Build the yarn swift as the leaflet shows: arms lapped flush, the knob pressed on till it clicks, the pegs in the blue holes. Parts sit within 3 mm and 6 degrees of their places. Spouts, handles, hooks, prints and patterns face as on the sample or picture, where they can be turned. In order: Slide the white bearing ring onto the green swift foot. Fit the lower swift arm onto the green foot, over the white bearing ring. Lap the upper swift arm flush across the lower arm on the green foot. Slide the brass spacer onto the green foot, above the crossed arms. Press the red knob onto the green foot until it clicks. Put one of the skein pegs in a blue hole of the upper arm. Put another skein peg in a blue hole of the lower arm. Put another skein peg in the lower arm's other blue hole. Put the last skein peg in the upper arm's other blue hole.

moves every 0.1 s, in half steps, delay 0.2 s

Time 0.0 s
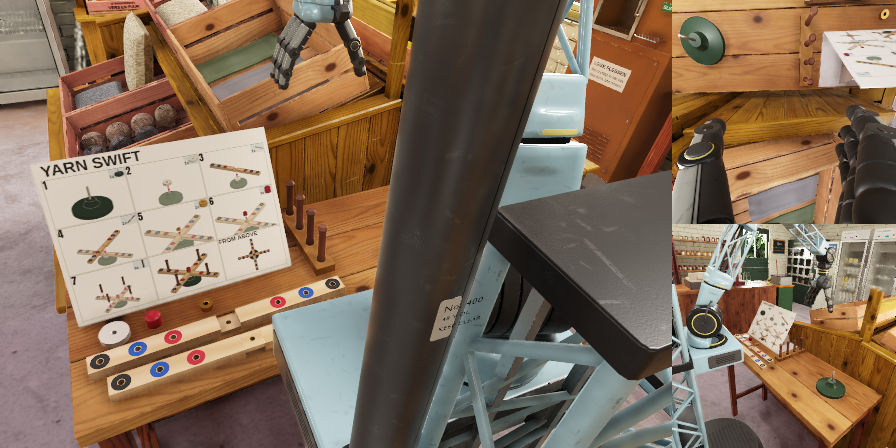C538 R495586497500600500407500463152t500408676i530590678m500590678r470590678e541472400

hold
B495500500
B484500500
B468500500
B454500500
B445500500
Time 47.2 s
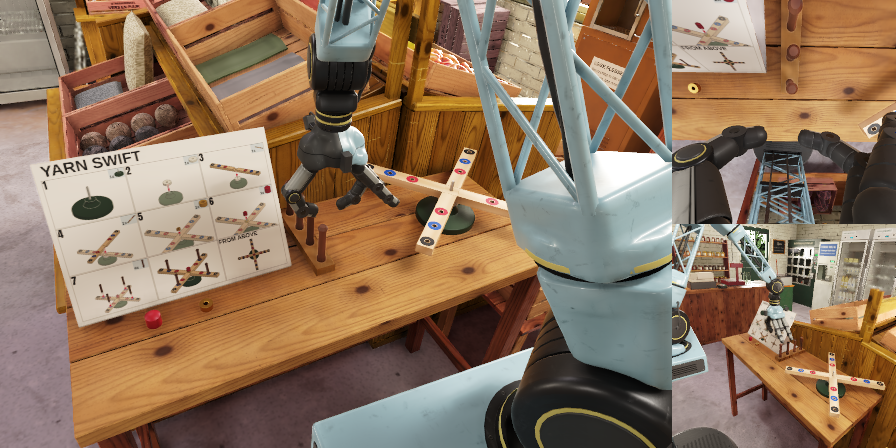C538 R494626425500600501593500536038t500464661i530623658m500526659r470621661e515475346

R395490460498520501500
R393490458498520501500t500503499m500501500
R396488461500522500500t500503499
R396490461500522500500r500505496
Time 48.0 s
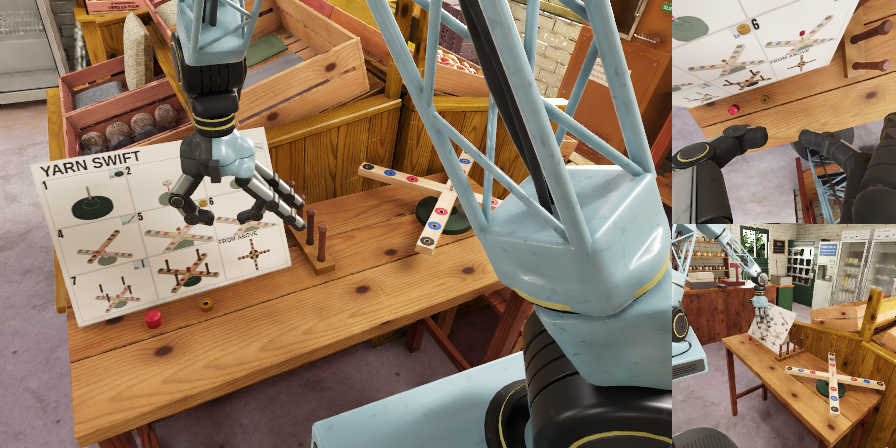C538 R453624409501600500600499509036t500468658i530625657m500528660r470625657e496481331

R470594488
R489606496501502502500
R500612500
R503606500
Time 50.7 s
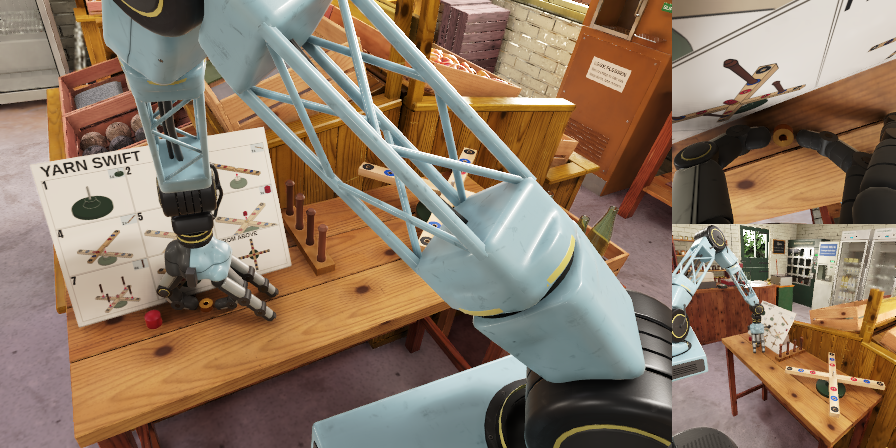C538 R445673407500600500600500504025t500474658i530625657m500523660r470624657e472508348

Rt500497498i500497503m500496497r500497502
Rt500499498i500493506m500492496r500493506
Rt500502498i500493506m500492496r500492506
Rt500505498i500492506m500492497r500492506
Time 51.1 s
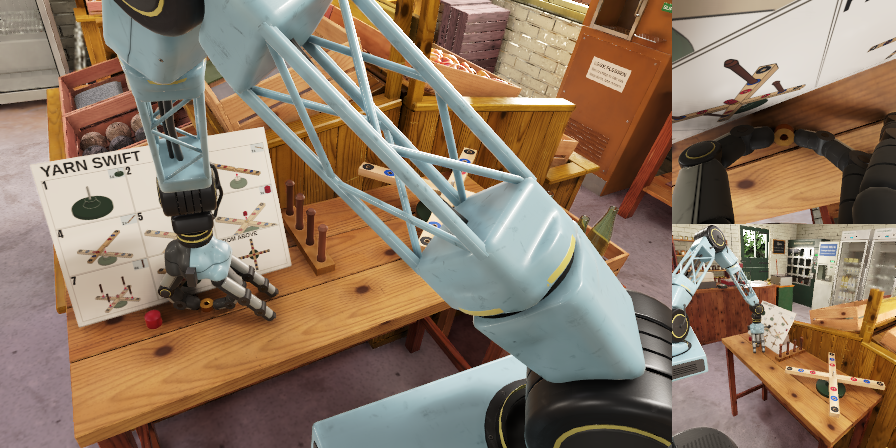C538 R445673407500600500600500504023t500475657i530624658m500521659r470622659e472508348

Ri500492506r500492506
Ri500492506m500493498r500492506
Ri500492506r500492506
Rt500505498i500492506m500492497r500492505
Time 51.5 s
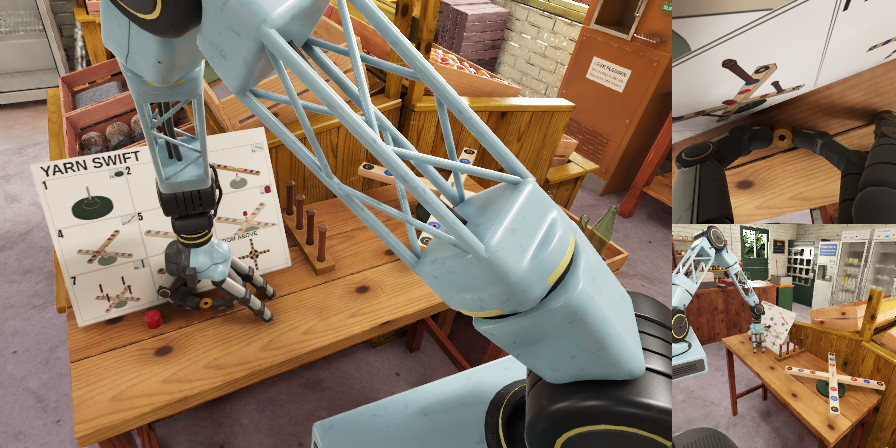C538 R445673407501600500600499504021t500475657i530618663m500519659r470617663e471508347

R498496501
R498488501t500506499i500492505r500492505
R498472501i500492505r500492505
R500452500i500492505r500492505
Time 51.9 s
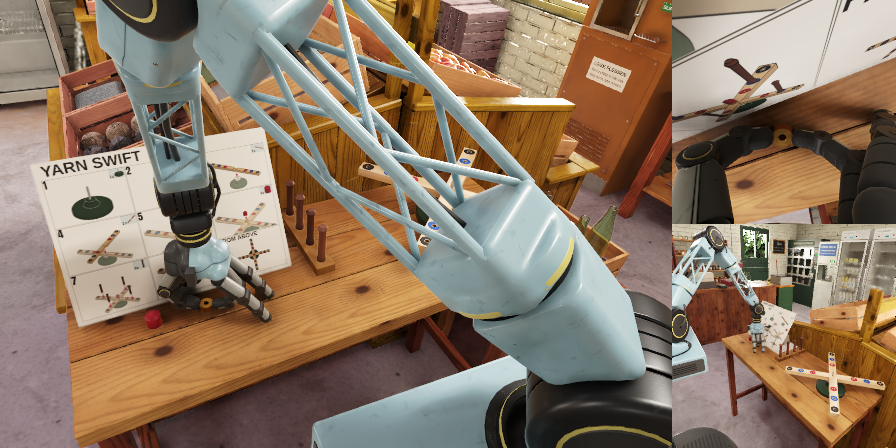C538 R445672407502600500600498504021t500475657i530613666m500519659r470612666e471508346

R501424502t500505498i500492505r500492505
R506406501i500492504r500492504
R521400506r500492504
R540408514i500496502r500494503
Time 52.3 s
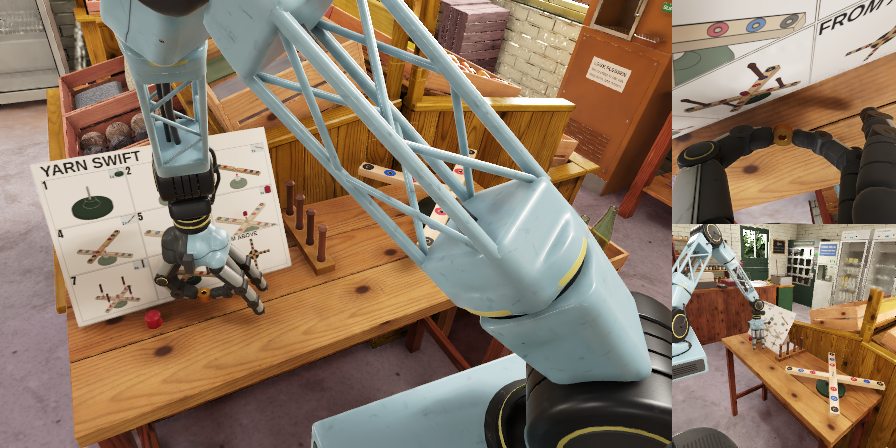C538 R445660407500600500600500504020t500475658i530603673m500519660r470602672e478499341

R567430525498498501500i500495502r500496502
R588454534499496498500
R601478538499496498500
R607494539499496498500
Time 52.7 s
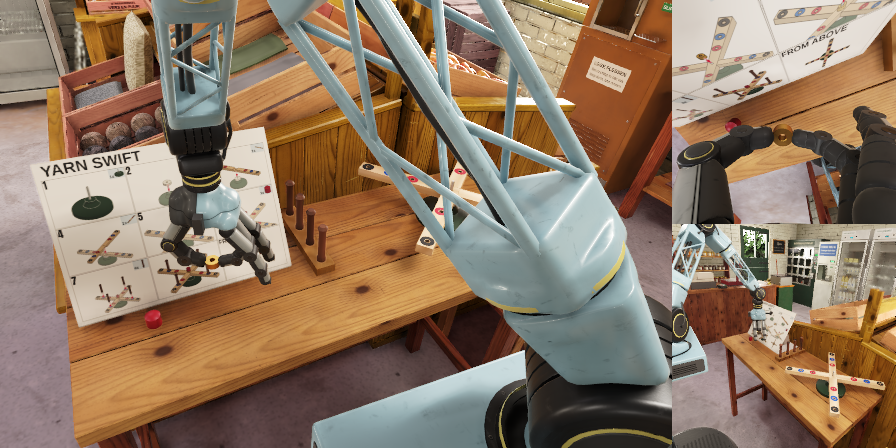C538 R456643410499600500600501505020t500475658i530596676m500519660r470595676e490488340

R608500541500496500500
R610500542
R608498541500496500500e536490535
R608498541e535492536
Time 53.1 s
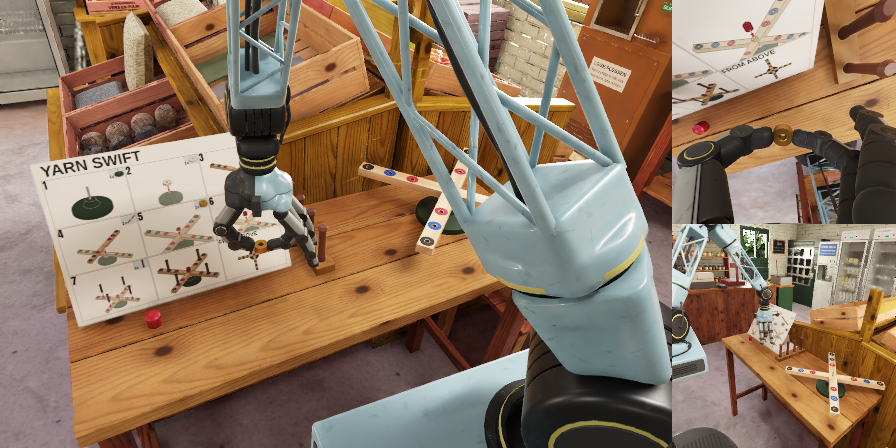C538 R478642419499600500600501508020t500475658i530594676m500519660r470595676e500484348

R606500545500496497500e539494541
R605500549500496497500e541498544
R603498553e540502545
R601498554500496500500e538502546
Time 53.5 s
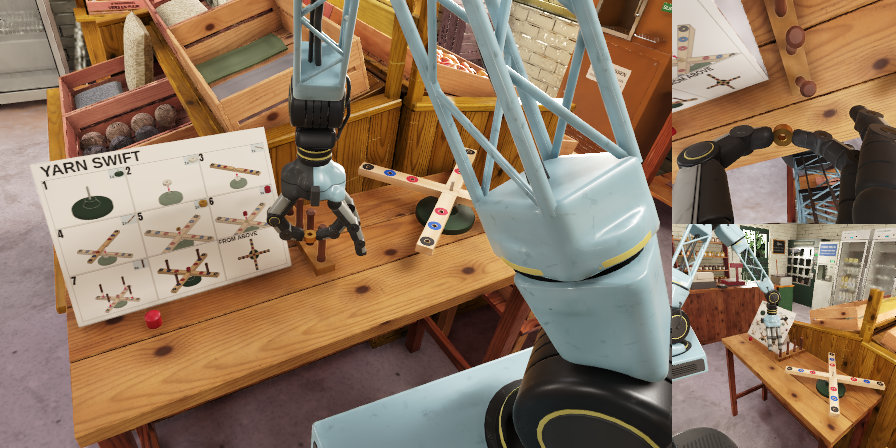C538 R500642428500600500599500511020t500475658i530594676m500519660r470595676e508482357

R601498557
R599500561502496499500
R597498565502496499500
R596498566
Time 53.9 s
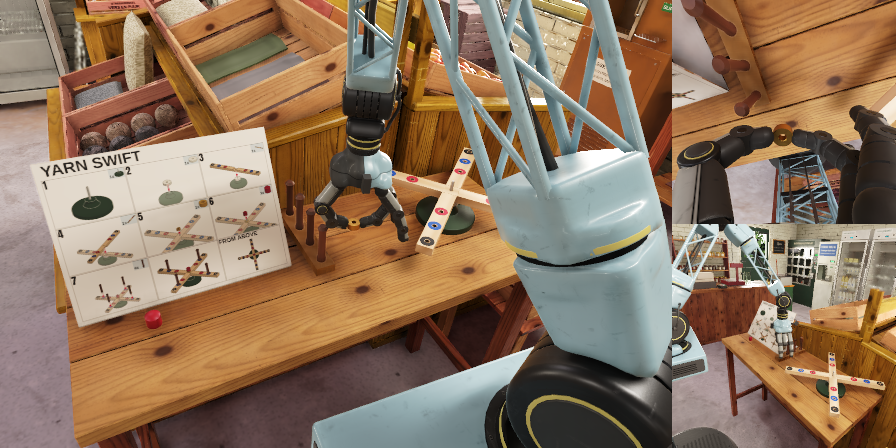C538 R521641439499600500599501513020t500475658i530594676m500519660r470595676e517483367

R593500569500496500500
R590500571
R586500574500496500500
R586498577502496499500
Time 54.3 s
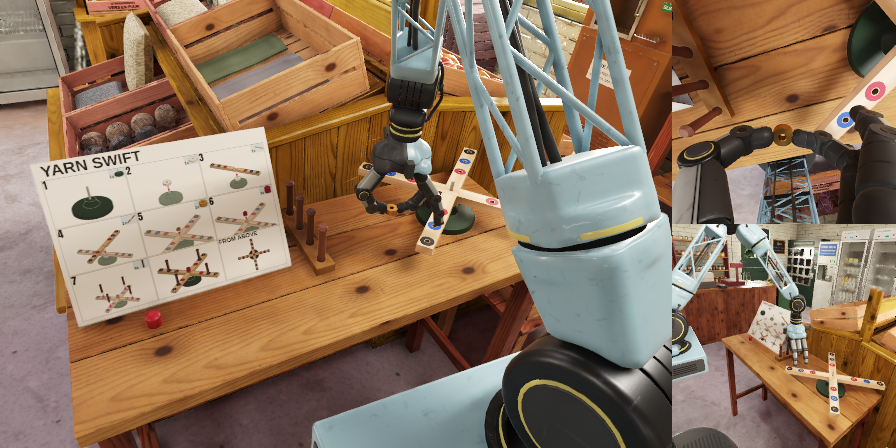C538 R541641453500600499599501516020t500475658i530594676m500519660r470595676e525487379

R586500577502496499500
R586498577
R585498575502496499500
R582498572
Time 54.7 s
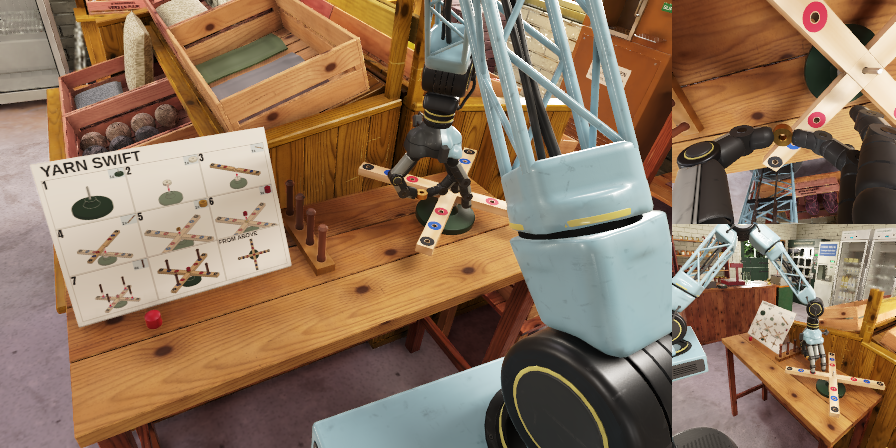C538 R561641471500600499598500519020t500475658i530594676m500519660r470595676e533494391

R570500564
R557500551501498502500
R538500534
R523498522502498499500
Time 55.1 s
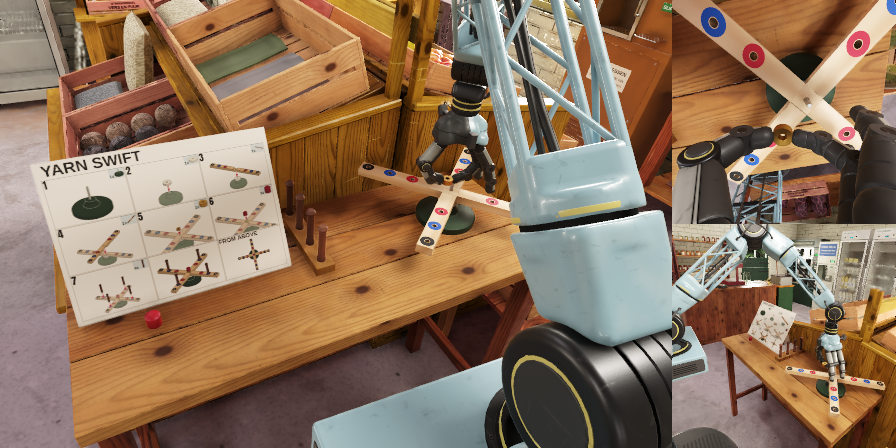C538 R575641484500600499598500521020t500475658i530594676m500519660r470595676e541501401

R509500508
R503500503
hold
R500498500
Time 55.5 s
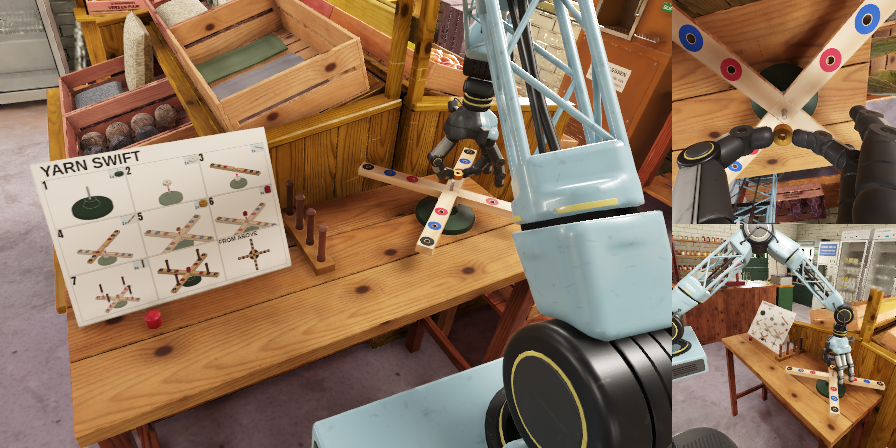C538 R579641488500600500598500522020t500475658i530594676m500519660r470595676e542503403

R498500501
R496502508500500503500
R497508515499500506500
R499512514499500506500
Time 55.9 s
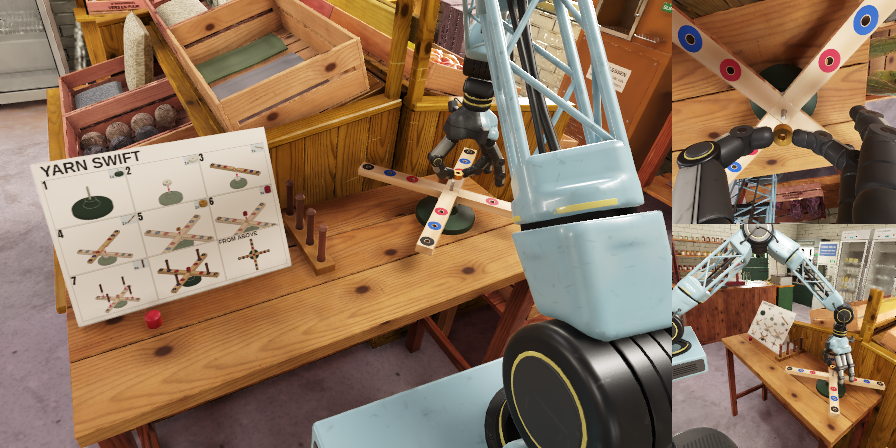C538 R579641488500600500598500522020t500475658i530594676m500519660r470595676e543503403

R499516508
R498514504500500503500
R498512501
R501510502
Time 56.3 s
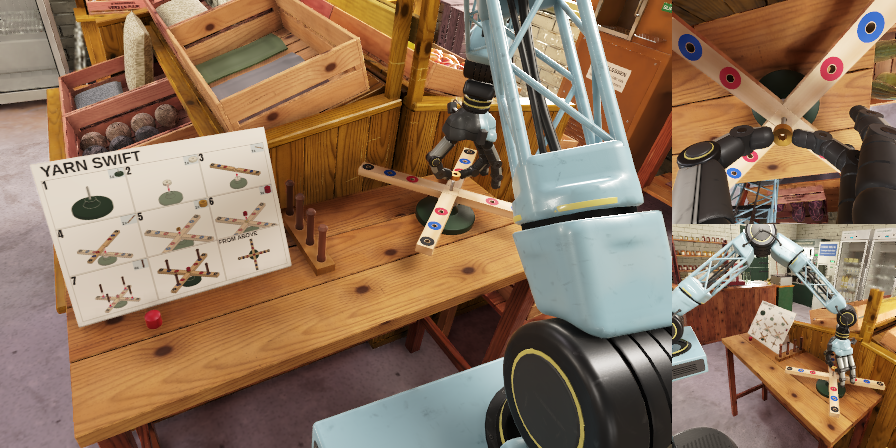C538 R578644490497600499597503522020t500475658i530594676m500519660r470595676e545506406

R500510500
R500514500
R502518499
R502522499
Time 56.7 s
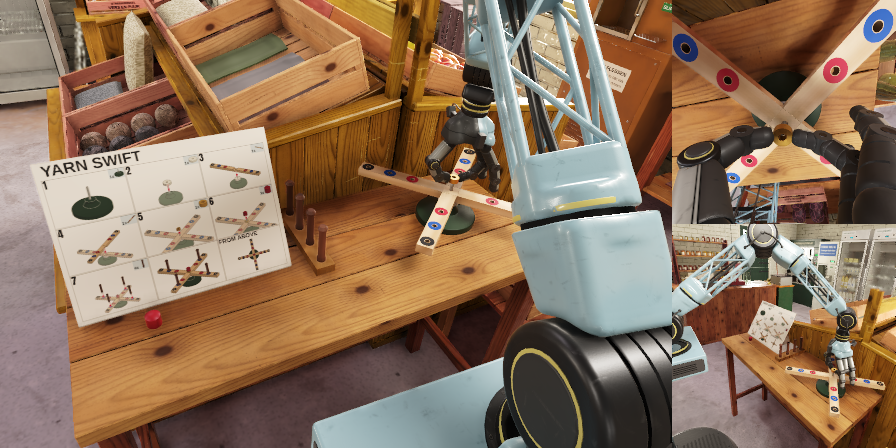C538 R578647491496600499597504522020t500475658i530594676m500519660r470595676e545507407

R500524500
R499522498
R500516500
hold
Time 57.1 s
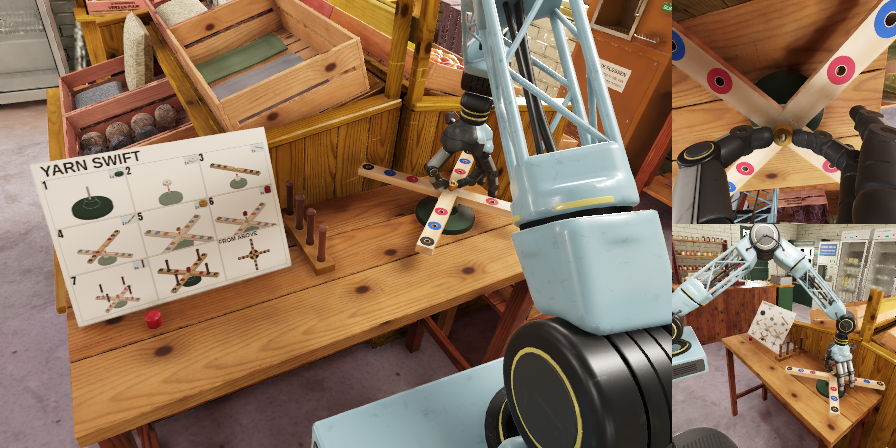C538 R578652490496600499597504522020t500475658i530594676m500519660r470595676e545509409

hold
hold
Rt500504498m500494498
Rt500501499m500498499
Rt500499500m500501500
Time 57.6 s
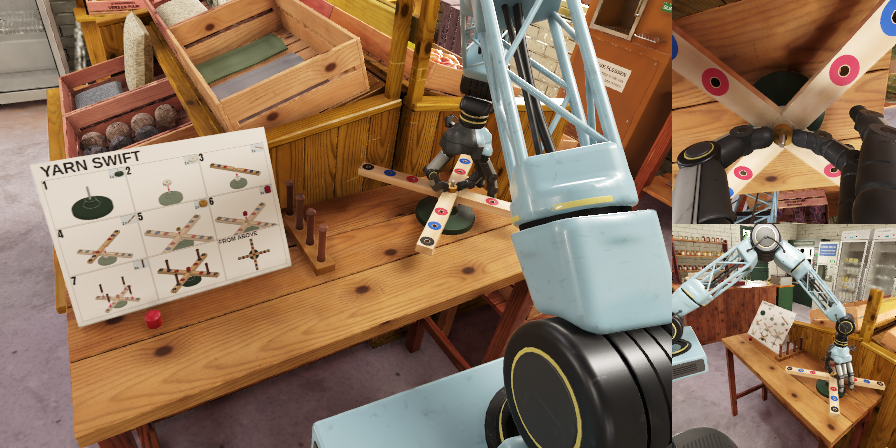C538 R579652491496600499597504522020t500475658i530594676m500519660r470595676e545510409

hold
Rt500499500
Rt500499500m500501500
Rt500497500m500503500
